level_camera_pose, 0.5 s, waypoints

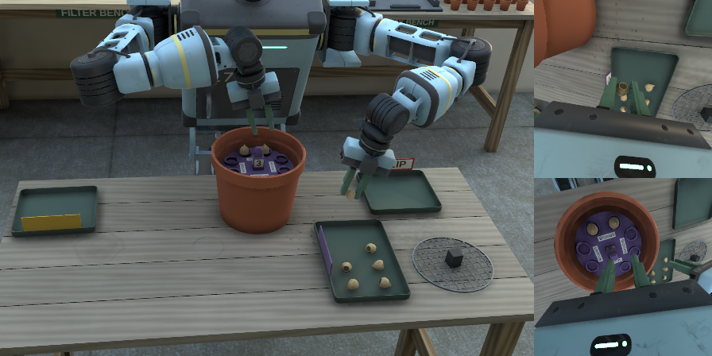R 32 775 1306, 25 97 4, 96 -25 14, 28. L 241 881 1214, -26 96 -5, 96 26 -4, 23. Base. Camera 1780, 3 58 82, 100 -5 0
R508694577525597504596475514028 L560720553474596495596526496023 B500500500

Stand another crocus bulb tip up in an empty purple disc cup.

R529694552572569509568428508033 L543700549437578492553535423021
